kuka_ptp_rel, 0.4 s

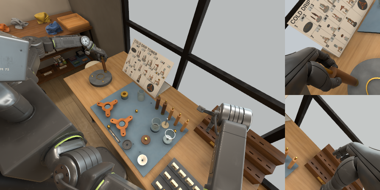R joints 130 80 -117 97 -93 66 -162, 519 -442 335, 0 0 -100, 100 0 0, 81, tips 13 -10 103, 18 89 104, 3 90 105, -11 90 102, -24 88 86. L joints 92 64 -109 70 117 -43 -36, 589 421 150, -2 2 -100, -87 50 3, 19, tips 14 -25 104, 20 -56 105, 5 -56 105, -8 -34 48, -18 -34 44. Torso joints 750. Base. Camera 126 -377 820, 48 39 -78, 65 -76 3

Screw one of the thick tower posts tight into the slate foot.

R: PTP_REL {A1 0.04, A2 0.08, A3 0.02, A4 0.09, A5 -0.03, A6 0.04, A7 0.02}
L: PTP_REL {A1 -5.14, A2 -9.36, A3 7.80, A4 -20.31, A5 7.50, A6 -21.18, A7 -30.23}
L: GRIP(3.5)
L: SET_thumb({thumb_x -1.6, thumb_y 3.1, thumb_z 2.1})
L: SET_middle({middle_x -0.6, middle_y -1.1, middle_z 0.8})
L: SET_ring({ring_x 0.1, ring_y -1.4, ring_z -1.3})
L: SET_little({little_x -0.2, little_y -0.7, little_z -1.1})
